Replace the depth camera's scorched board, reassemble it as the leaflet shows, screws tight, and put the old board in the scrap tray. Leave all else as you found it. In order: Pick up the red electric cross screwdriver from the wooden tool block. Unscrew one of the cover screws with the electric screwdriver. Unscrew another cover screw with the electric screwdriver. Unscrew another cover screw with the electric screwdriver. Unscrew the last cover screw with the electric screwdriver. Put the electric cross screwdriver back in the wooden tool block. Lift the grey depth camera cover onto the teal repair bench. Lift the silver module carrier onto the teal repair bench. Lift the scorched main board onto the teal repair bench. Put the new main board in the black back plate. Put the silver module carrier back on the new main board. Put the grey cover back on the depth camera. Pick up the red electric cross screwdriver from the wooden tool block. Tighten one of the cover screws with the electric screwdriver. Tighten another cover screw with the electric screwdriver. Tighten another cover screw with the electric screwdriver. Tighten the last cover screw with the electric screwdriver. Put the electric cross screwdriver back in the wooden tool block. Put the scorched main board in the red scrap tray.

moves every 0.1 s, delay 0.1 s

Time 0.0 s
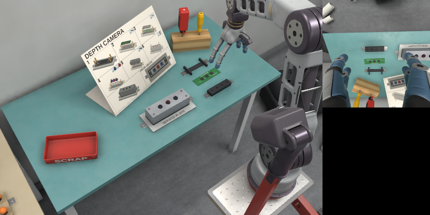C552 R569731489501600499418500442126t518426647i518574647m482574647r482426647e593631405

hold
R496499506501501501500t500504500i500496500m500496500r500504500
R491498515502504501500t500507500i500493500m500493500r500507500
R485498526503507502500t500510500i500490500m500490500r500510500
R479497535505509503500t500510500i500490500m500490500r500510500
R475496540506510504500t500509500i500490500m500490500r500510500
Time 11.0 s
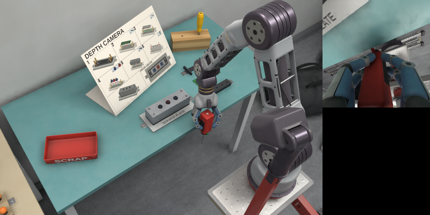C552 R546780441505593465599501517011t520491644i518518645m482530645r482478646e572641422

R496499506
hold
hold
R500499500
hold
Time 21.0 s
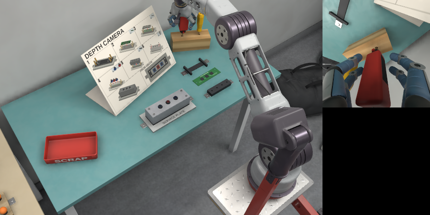C552 R528750565511595531405502530063t519461647i518539646m482540647r482461646e562677461

R498480493
R496468489
R495462487
R495459487
R496461488
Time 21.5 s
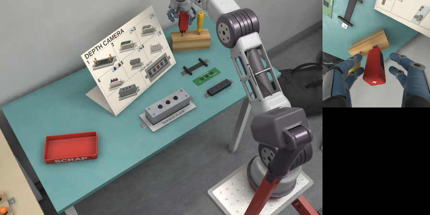C552 R526738561511594531405502530063t519461647i518539646m482539647r482461646e562671457

R497469490
R498478492
R499490496
R499496499
hold
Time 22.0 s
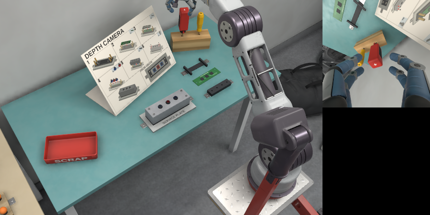C552 R525723556511594531405502530063t519461647i518539646m482539647r482461646e563666453

R500500500
R501500500500499500500
R505501500501491501500
R508501500501481501500
R511500499502478501500
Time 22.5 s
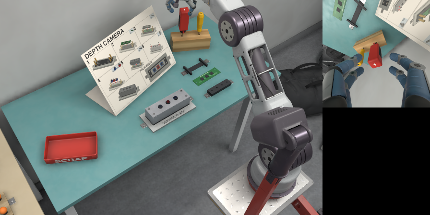C552 R525724556509594532403501524063t519461647i518539646m482539647r482461646e564665452

R510502500502480501500
R506500500501487501500
hold
hold
hold
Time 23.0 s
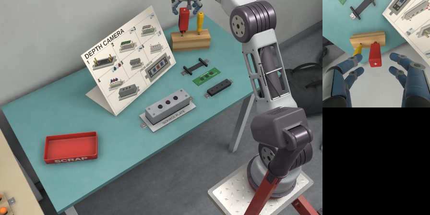C552 R529724556498594535400499496063t519461647i518539646m482539647r482461646e570658448

R501509502500501500500
R502519505500502500500
R501530510
R500536513t500502500i500498500m500498500r500502500
R500539514t500505500i500495500m500495500r500505500
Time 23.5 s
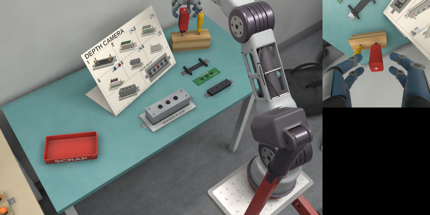C552 R529731558499594535400499498063t519461647i518539646m482539647r482461646e569661451

R500534512t500508499i500488499m500488499r500512499
R500526510t500501500i500499500m500499500r500501500
R500519507t500502500i500497500m500497500r500503500
R500513505t500499501i500503501m500503501r500497501
R500510504i500501500m500501500
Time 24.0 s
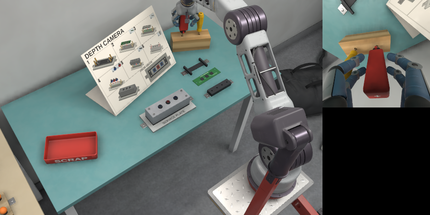C552 R530748564499594534400499498052t519466646i518533646m482534646r482467646e568669457

R500505502
hold
hold
Rt500502500i500498500m500498500r500502500
Rt500506500i500495500m500495500r500506500
hold
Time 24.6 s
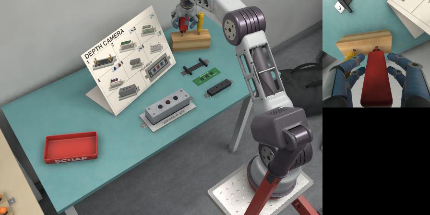C552 R529751565499594535400499498051t519467647i518533646m482534647r482466647e567670458

Rt500506500i500495500m500495500r500506500
Rt500506500i500495500m500501500r500506500
Rt500506500i500495500m500501500r500506500
Rt500501500i500495500r500506500
Ri500500499r500506500
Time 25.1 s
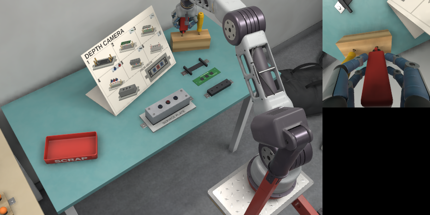C552 R529751565499594534400499498037t519474647i518528647m482532647r482475647e567670458

Rt500507498i500492498m500492499r500508498
Rt500521493i500475491m500474492r500525490
Rt500526490i500466486m500465487r500533484
Rt500523490
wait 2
R500489500
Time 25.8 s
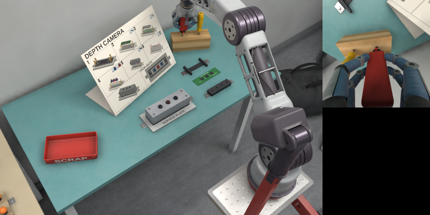C552 R529751565499594534400499498032t519478646i518526646m482530646r482478646e567670459

R500476500t499521491
R500462500t499523491i500465485m500465487r500533484
R500453499t499526489i500461482m500461484r500537481
R500449495t500529486i500458478m500457480r500541477
R500452488t500530485i500456477m500455478r500542475
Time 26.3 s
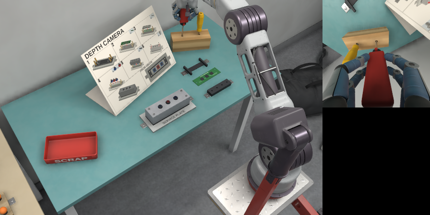C552 R529736565499594534400499498032t519478646i518526646m482530646r482478646e568668457

R501463473m500456479
R501475460
R500488452499500499500
R500499449
R501504448
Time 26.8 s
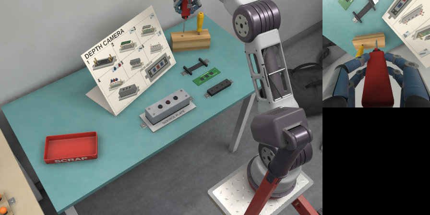C552 R529720549499594534400500498031t519478646i518526646m482530646r482479646e571653442

R501504448
R501505449
R500505449
R500505449
R501505448
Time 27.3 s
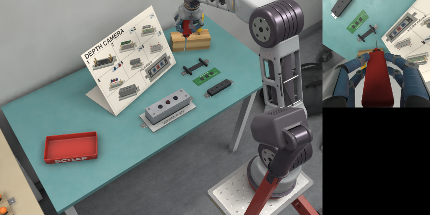C552 R529722521499594534400500498031t519478646i518526646m482530646r482479646e577639420

R501505448
R500505449
R500505449
R501505449498500500500
R501505451
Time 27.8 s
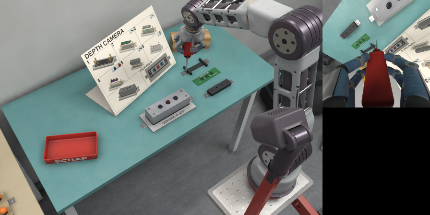C552 R529726492500594534400500498031t519478646i518526646m482530646r482479646e585632401

R500506455
R500505464
R500505476
R500503488
Rt499529486i501456476m501456478r501542476
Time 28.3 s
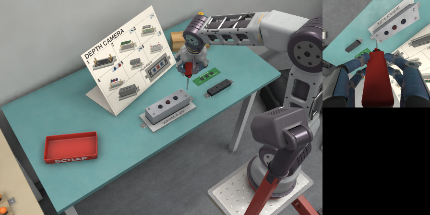C552 R529729471500594533400500498031t519478646i518526646m482530646r482479646e591629390

hold
hold
hold
R500500499
R500502498
R499503498
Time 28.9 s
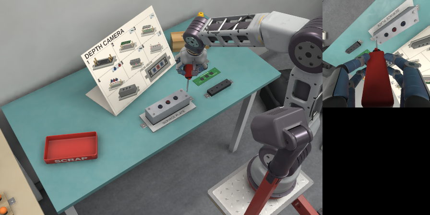C552 R529729470500594533400500498031t519478646i518526646m482530646r482479646e592629389

R499504499
R499505499
R500506499
R500507500
R500507500
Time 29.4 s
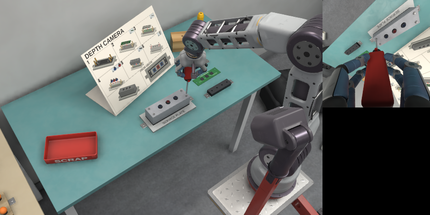C552 R529732469500594533400500498031t519478646i518526646m482530646r482479646e591629390

R500506500
R500506500i501456476m501456478r501542476
R500505500i501456476m501456478r501542476
R501506499i501456477m501456479r501542477
Ri501456476m501456479r501542477
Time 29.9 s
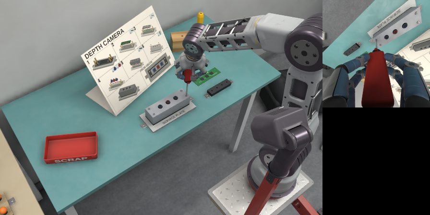C552 R529735469499594533400500498031t519478646i518526646m482530646r482479646e590629391

R500506500i501456476m501456479r501541477
Ri501456476m501456479r501541477
Ri501456476m501456479r501541477
Ri501456476m501456479r501541477
Ri501456476m501456479r501541477
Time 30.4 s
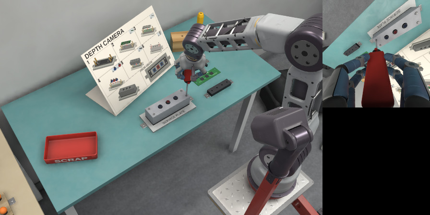C552 R529735469499594533400500498031t519478646i518526646m482530646r482479646e590629391

Ri501456476m501456479r501541477
Ri501456476m501456479r501541477
Ri501456476m501456479r501541477
Ri501456476m501456479r501541477
Ri501456476m501456478r501541477
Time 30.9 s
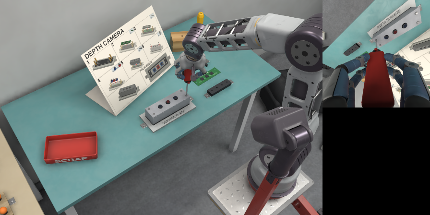C552 R529735469499594533400500498031t519478646i518526646m482530646r482479646e590629391

R501507500i501456476m501456478r501541477
Ri501456476m501456478r501541477
Ri501456476m501456479r501541477
Ri501456476m501456479r501541477
R500507501t499530485i500457478m500457480
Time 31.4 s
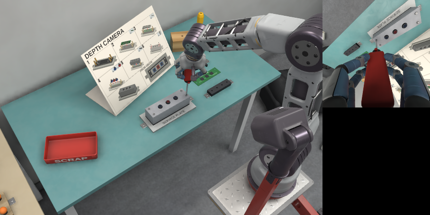C552 R529734469499594533400500498031t519478646i518526646m482530646r482479646e590629391

hold
R501507500
R501507500
hold
hold
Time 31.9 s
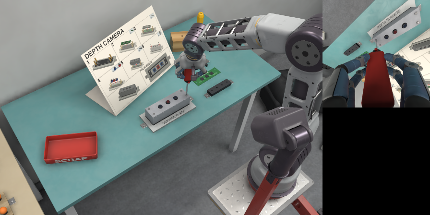C552 R529734469499594533400500498031t519478646i518526646m482530646r482479646e590629391

hold
R501507500
hold
hold
hold
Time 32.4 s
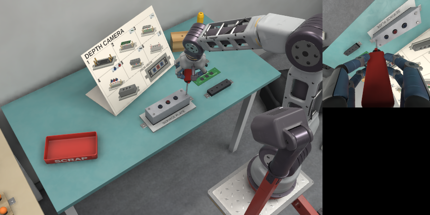C552 R529734469499594533400500498031t519478646i518526646m482530646r482479646e590629391

hold
R500506500
hold
hold
R501505500
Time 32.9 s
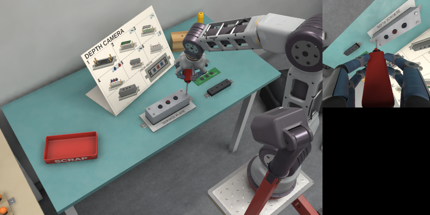C552 R529734469499594533400500498031t519478646i518526646m482530646r482479646e590629391

hold
hold
hold
hold
hold
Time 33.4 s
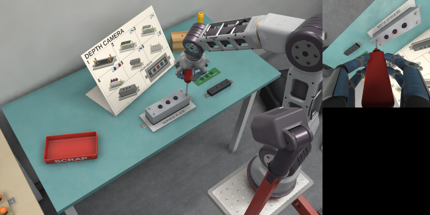C552 R529734469499594533400500498031t519478646i518526646m482530646r482479646e590629391

R501501500
R501497500
R500493500
R499490501
R496490506
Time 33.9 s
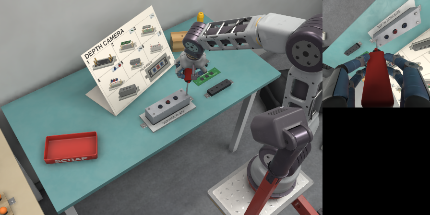C552 R529733469500594533400500498031t519478646i518526646m482530646r482479646e590629390

R492492512
R489495515
R489498515
R493499510
R497499504
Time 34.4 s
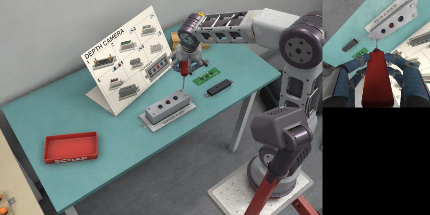C552 R525730475500595533400500498031t519478646i518526646m482530646r482479646e587630394

hold
hold
R500501499
R500504500
R500506500
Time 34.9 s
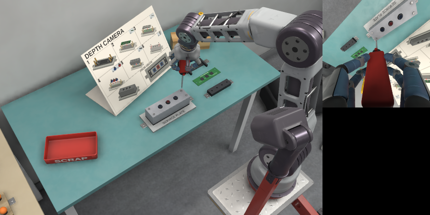C552 R524731476500594533400500498031t519478646i518526646m482530646r482479646e586630395

R500506500
R500507500
R500507500
R500506500
R500505500
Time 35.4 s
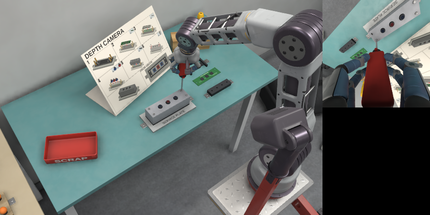C552 R524735476500594533400500498031t519478646i518526646m482530646r482479646e585631396

R500505500
R500506500
hold
hold
hold
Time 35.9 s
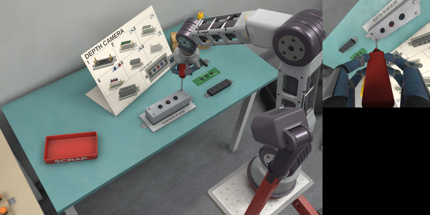C552 R524735476499594533400500498031t519478646i518526646m482530646r482479646e584631397

hold
hold
hold
hold
hold
